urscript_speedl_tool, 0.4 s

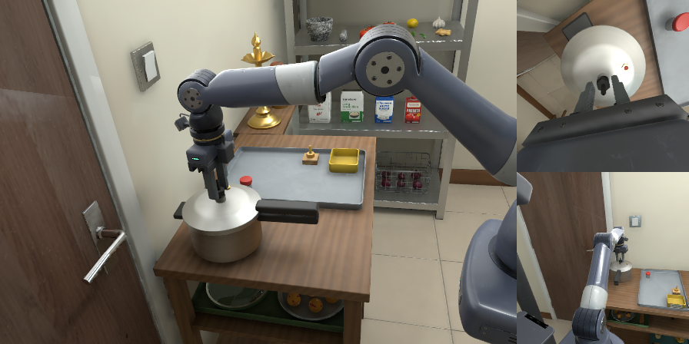R -137 486 752, 0 100 0, 42 -1 91, 34. Base. Camera 1486, -5 52 86, 99 10 0

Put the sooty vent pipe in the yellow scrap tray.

speedl(in_tool([0.000, 0.000, 0.000, 0.00, 0.00, 0.50]), a=5)
rq_move(177)
set_base([0.000, 0.000, 0.000])
